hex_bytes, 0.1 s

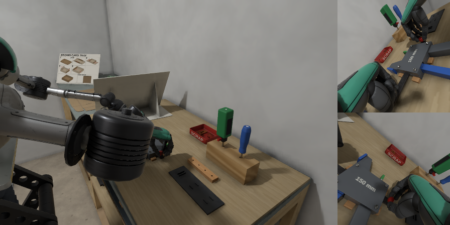R -31 454 652, 6 100 4, 84 -8 53, 10, tips 15 35 124, 21 60 126, 4 61 124, -13 56 122, -28 57 110. L -130 466 819, 27 96 -3, -96 27 10, 0, tips 21 -44 80, 17 -48 125, 7 -43 74, -10 -40 66, -23 -38 59. Base. Camera 508, 0 40 92, 100 0 0

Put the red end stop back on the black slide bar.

800800800800800800FFF800800800800800800800800800800800800800800800800800800800800800FFF800800800800800800800800800800800800800800800800800800
